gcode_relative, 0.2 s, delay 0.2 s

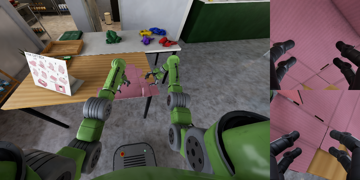R 633 -205 873, 12 53 -84, 81 44 39, 55, tips 18 -36 147, 18 35 147, -18 35 147, -18 -35 146. L 602 39 855, 5 2 -100, -69 73 -2, 75, tips 18 46 147, 18 -46 147, -18 -45 146, -18 45 147. Base. Camera 107 -10 1476, 59 -7 -81, -12 -99 0

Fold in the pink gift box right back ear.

T1 G91 G1 X5.2 Y-1.3 Z4.4 A-0.3 B-4.3 C5.3 S55.4
T2 G91 G1 X-4.9 Y1.9 Z1.3 A-0.3 B0.2 C7.6 S75.8
